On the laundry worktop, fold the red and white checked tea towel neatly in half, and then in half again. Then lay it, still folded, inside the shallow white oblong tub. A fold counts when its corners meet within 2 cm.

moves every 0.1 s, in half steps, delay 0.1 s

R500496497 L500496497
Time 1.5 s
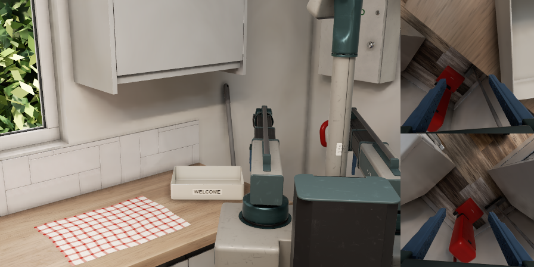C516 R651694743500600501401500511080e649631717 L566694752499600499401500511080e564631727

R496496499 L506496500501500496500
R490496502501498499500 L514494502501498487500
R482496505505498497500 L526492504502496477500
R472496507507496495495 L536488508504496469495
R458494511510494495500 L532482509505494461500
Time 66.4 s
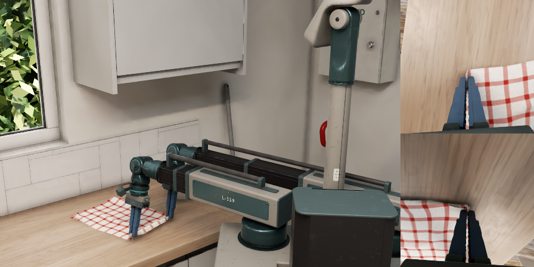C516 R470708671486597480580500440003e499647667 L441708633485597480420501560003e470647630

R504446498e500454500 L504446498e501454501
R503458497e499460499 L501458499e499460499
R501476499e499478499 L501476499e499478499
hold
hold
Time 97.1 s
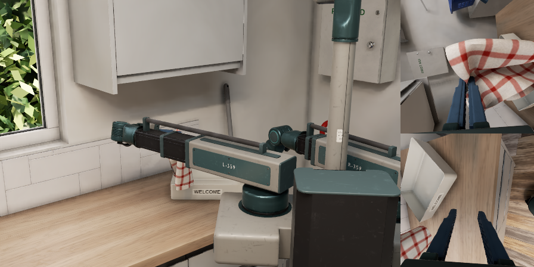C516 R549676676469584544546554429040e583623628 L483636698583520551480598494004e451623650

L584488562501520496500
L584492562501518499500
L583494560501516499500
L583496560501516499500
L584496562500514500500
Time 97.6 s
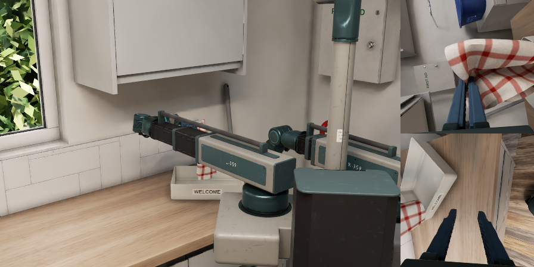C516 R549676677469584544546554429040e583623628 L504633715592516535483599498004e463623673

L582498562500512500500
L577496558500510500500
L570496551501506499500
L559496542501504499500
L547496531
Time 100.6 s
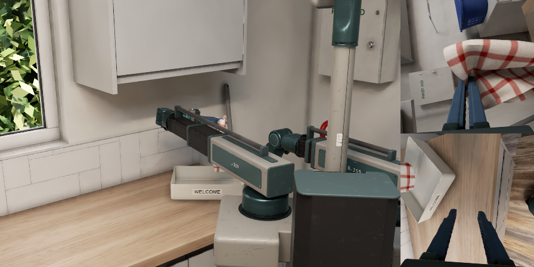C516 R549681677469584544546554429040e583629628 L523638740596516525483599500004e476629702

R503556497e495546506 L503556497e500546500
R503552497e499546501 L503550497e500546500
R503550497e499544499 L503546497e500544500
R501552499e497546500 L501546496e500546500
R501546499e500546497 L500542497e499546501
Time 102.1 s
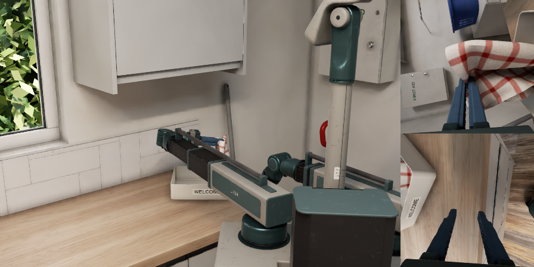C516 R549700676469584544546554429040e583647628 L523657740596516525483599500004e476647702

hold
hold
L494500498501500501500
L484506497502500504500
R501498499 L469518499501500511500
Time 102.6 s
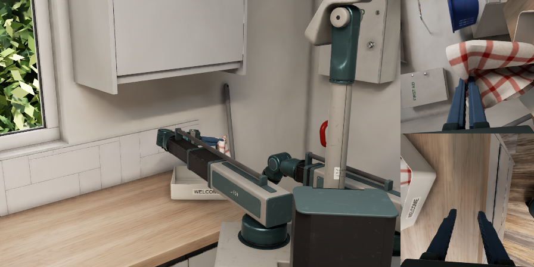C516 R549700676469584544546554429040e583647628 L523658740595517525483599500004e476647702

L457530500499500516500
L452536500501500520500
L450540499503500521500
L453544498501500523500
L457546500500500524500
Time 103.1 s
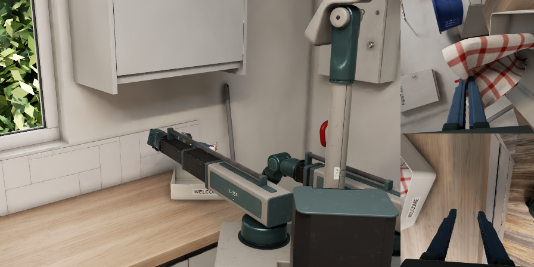C516 R549700677469584544546554429040e583647628 L511666740592530525469595501004e468647702

L460550499500500527500
L460550499502500528500
L470538497501500523500
L483524498501500514500
L494510498500500508500
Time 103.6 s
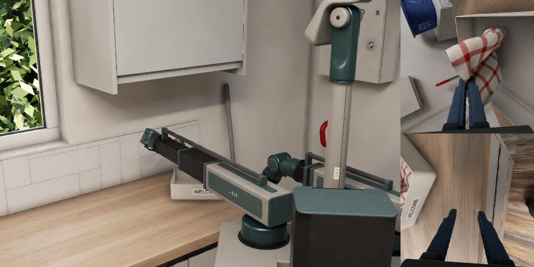C516 R549700677469584544546554429040e583647628 L501678740583549525449586501004e463647703

hold
L503498497
hold
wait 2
L496504502500500506500
L488516505501498511500
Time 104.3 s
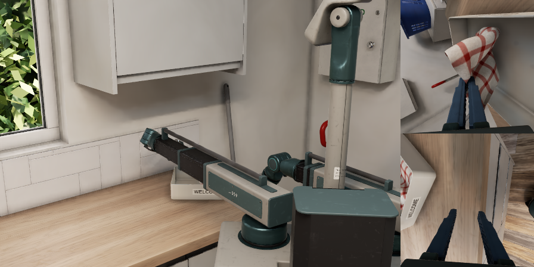C516 R549700677469584544546554429040e583647628 L499681740581553525445584501004e463647703

L476534508501496523500
L469550510500494533500
L469554510499494537500
L469554507501496538500
L472550504499496540500
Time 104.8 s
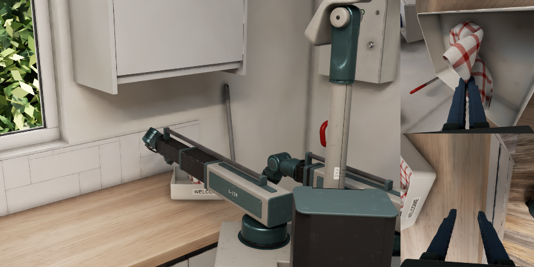C516 R549700677469584544546554429040e583647628 L492693743563572528425566498004e466647704

L476546503499494540500
L480540501499494537500
L483534498499494537500
L484530497498494538500
L487526497498496538500
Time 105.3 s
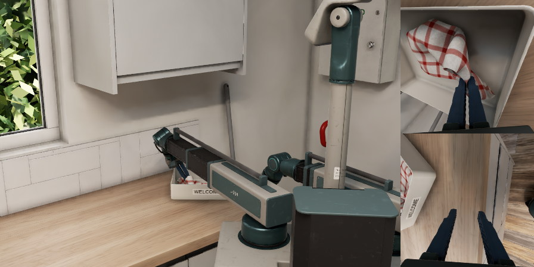C516 R549700677469584544546554429040e583647628 L486703744537588529409540494004e475647703

L487520497498496538500
L490514496498496538500
L493510496498496536500
L497504497497498530500
L498500496498498520500
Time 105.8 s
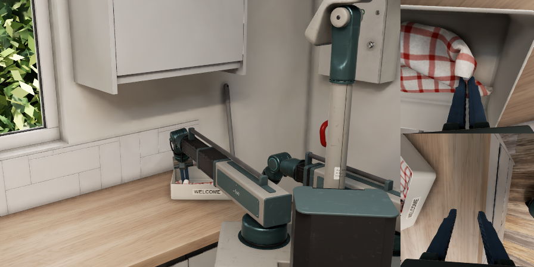C516 R549700676469584544546554429040e583647628 L483707743505596527401508490004e489647703

L498500496499498513500
R501498499 L500498497499500507500
hold
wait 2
L500498497500500500514
hold
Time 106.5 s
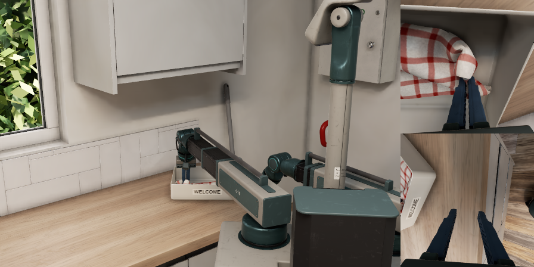C516 R549700676469584544546554429040e583647628 L483707743497596527401500490004e495647703

hold
hold
hold
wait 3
R501494499 L501494499
R501482499e499486499 L501482499e499486501
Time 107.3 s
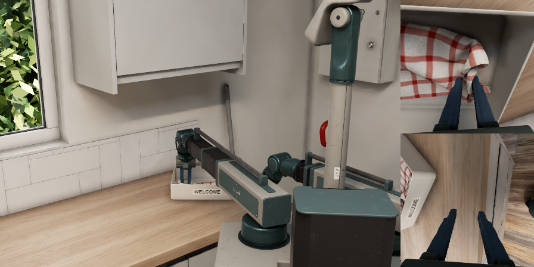C516 R549700677469584544546554429040e583647628 L483708743497596526401500490018e495647703

R503466497e499470499 L501466499e499470501
R503452497e501460496 L503450497e500460500
R503440497e504454493 L503440497e501454496
R501438499e504454493 L501438499e500454494
R500442497e501456496 L501440499e499456499
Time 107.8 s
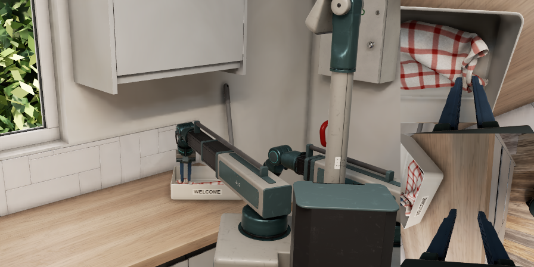C516 R549691677468584545546555430040e583639627 L483699743497596527401500490018e495639702

R500442497e500456497 L501440499e499456499
R501442499e500456497 L501440499e500456500
R503444497e501454499 L501440499e500454500
R501448499e499454501 L501444499e500454503
R501460499e495456506 L503456497e499456507
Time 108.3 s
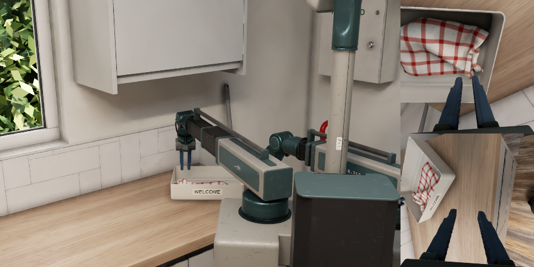C516 R549679677468583546545556430040e584626627 L483687743497596528401500490018e495626702

R501476499e496476504 L503474497e499476507
hold
hold
hold
hold
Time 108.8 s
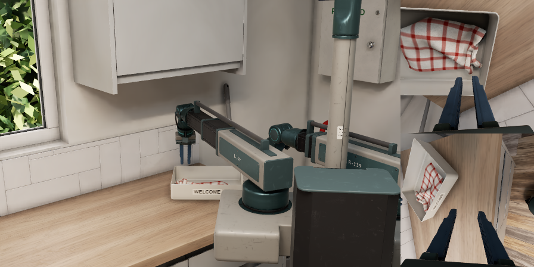C516 R549674677469584544546554429040e583621628 L483682743497596526401500490018e495621703

L499496499499492499500
L497498500497484497503
L496498502496474496500
L496498502496468496505
L495498503496466496500
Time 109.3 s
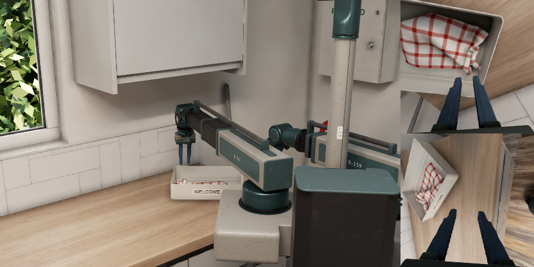C516 R549674677469584544546554430040e583621628 L482682744495597523404502473023e495621705

L495498503496464496500
L495498503496464496500
L493498502497464497504
L493498502496464499500
L495498503496464499500
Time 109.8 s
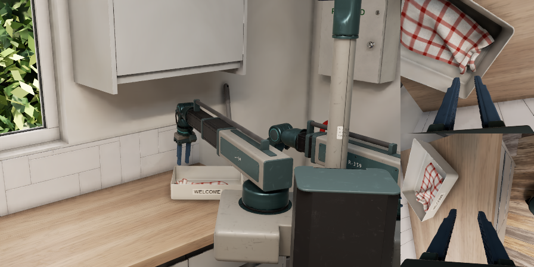C516 R549674677469584544546554430040e583621628 L480683745491598517418503443027e495621710

L495498503497464497500
L495496503499464499504
L493496502497464500500
L496496502497464500500
L496496502497464500500
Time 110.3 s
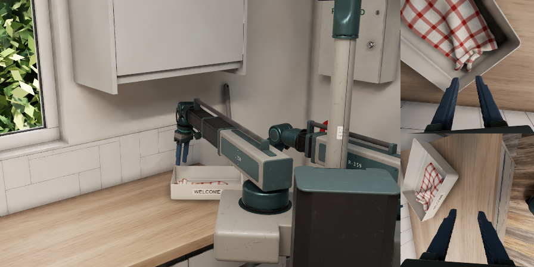C516 R549674677469584544546554430040e583621628 L478683746488599512439502421031e495621714

L495496503499464501504
L495496503499464501500
L493496502499464501500
L493496502500464503500
L493496502500464503505
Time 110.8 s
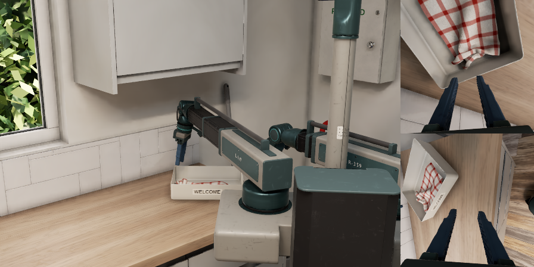C516 R549674677469584544546554430040e583621628 L476683748483598505471500404035e496621720

L495494503500464503500
L495494503500466503500
L497494500501474501500
L499496499501484501500
L500496497500492500500
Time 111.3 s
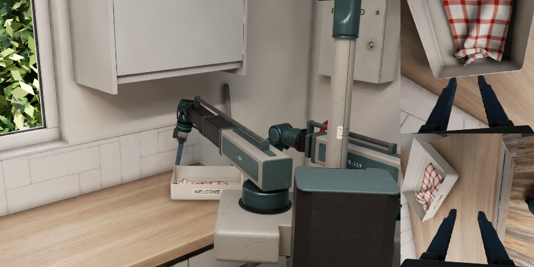C516 R549674677469584544546554429040e583621628 L474682748481598501497500400040e496621724

R503498497
hold
hold
L503496497503492500500
L504496496506484500500
L504496496508476500500
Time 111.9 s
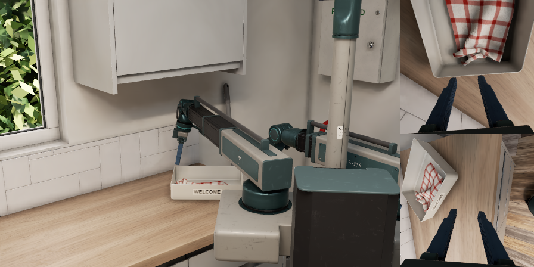C516 R549674677469584544546554429040e583621628 L475683748481598501500501400040e495621724

L505496494510470498500
L504498493510466498500
L504498493511464497500
L505496494511464497500
L505496494511466497500
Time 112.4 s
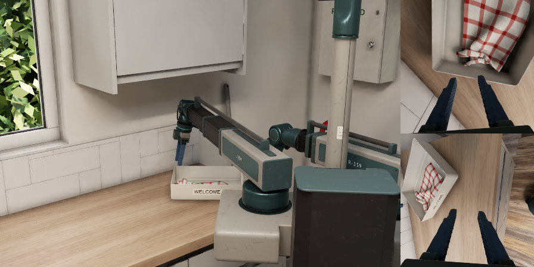C516 R549674677469584544546554429040e583621628 L475683748482598504528509404040e496621721

L505496494511466497500
L505496494511464497500
L505496494510464495500
L505496494510466495500
L504496493510466495500
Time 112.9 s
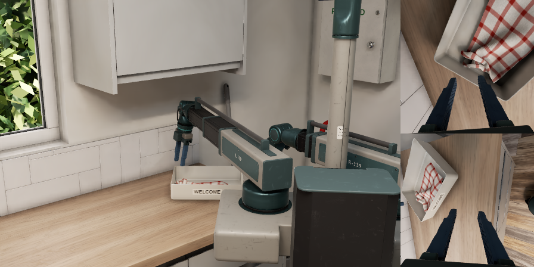C516 R549674677469584544546554429040e583621628 L476683747483598508557516419040e496621718

L507496493511466494500
L505496494511464494500
L505496494510464495500
L505496494510466495500
L505496494511466494500
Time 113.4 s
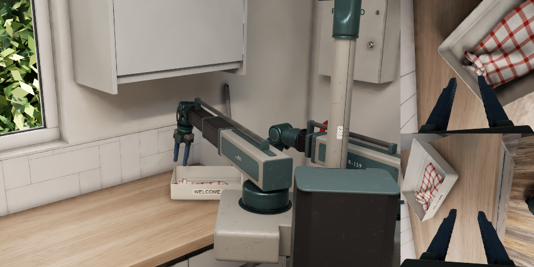C516 R549674677469584544546554429040e583621628 L477683745485598512582519446040e496621714

L505496494509466492500
L505496494509466492500
L505496494509466492500
L505496494509464492500
L505496494509464492500
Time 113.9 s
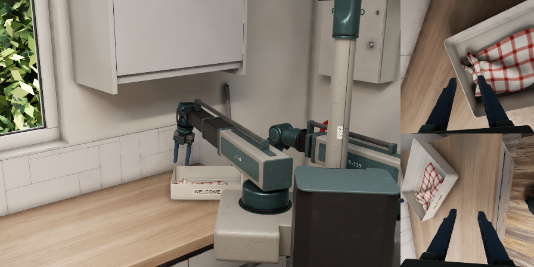C516 R549674677469584544546554429040e583621628 L478682745487598516595517472040e496621711

L505496494508468494500
L505496494505476494500
L504496496504484496500
hold
hold
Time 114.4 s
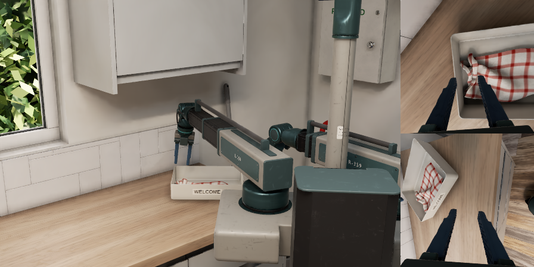C516 R549674677469584544546554429040e583621628 L479682744488598518599512498040e496621708

hold
R501502499 L501500499
R501512499e499516499 L501512499e501516499
R503528497e499532499 L501528499e501532499
R501544496e497542500 L503544497e499542501
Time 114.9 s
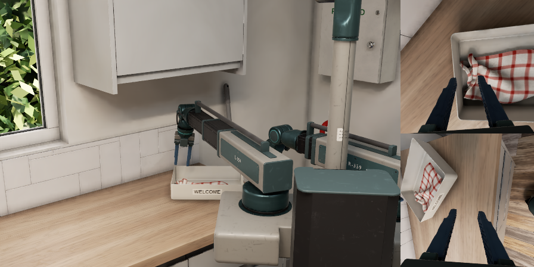C516 R549677677469584544546554429040e583624628 L479685744488598519599512499040e496624708

R500554497e495546506 L501554496e497546503
R501556499e495546506 L500556497e497546503
R501554499e497546503 L501554499e499546501
R503550497e500546500 L503552497e500546500
R503548497e500544497 L503550497e501544499
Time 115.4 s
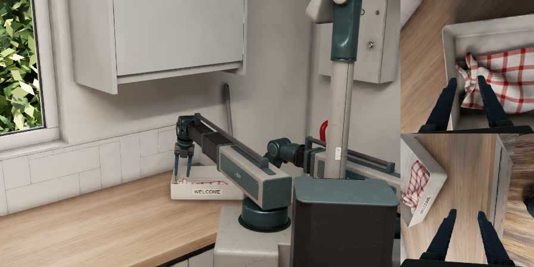C516 R549689677470585543546552429040e582634629 L479697744489598518599511499040e496634709

R503540497e502546494 L501542499e503546497
R501526499e502532494 L501528499e504532496
hold
hold
hold
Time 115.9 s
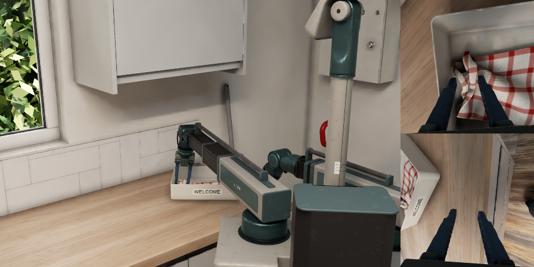C516 R549696677469584544546554429040e583643628 L479705744488598519599512499040e496643708

hold
hold
L501496499500500500460
hold
hold
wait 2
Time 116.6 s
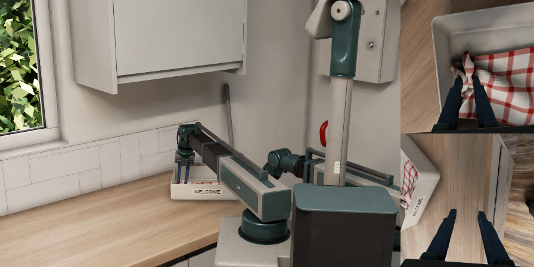C516 R549696677469584544546554429040e583643628 L479705744488598518599512499012e496643708

hold
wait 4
L501494499506500500500
L501490499511500499500
L503486497517500499500
L503484500523500499500
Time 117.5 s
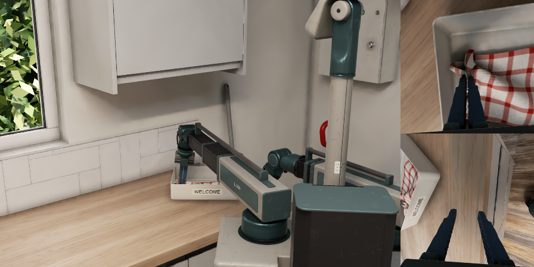C516 R549696677469584544546554429040e583643628 L479704744489597522599512499003e496643706

L504480501525502499500
L506478502525502499500
L506476502525502499500
L504472504525502499500
L506470505527502497500
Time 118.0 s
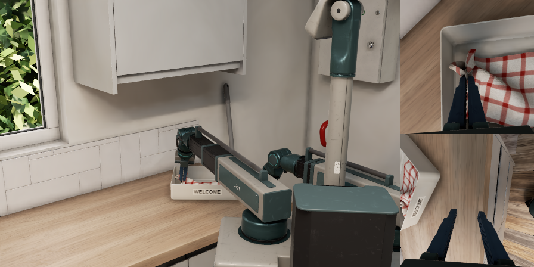C516 R549696677469584544546554429040e583643628 L480700745490590542599511500003e496643695

L506468505525500496500
L506466505525502499500
L507466504524502500500
L506472502520500499500
L504480501513500498500
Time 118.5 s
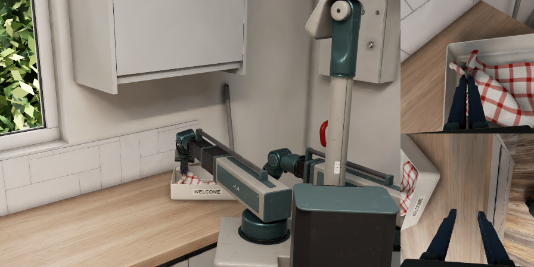C516 R549696677469584544546554429040e583643628 L481693747492579561600509501003e497643685

hold
hold
hold
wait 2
R506498505497504503500 L504498498499500507500
R512498516493510507500 L504500498497502516500
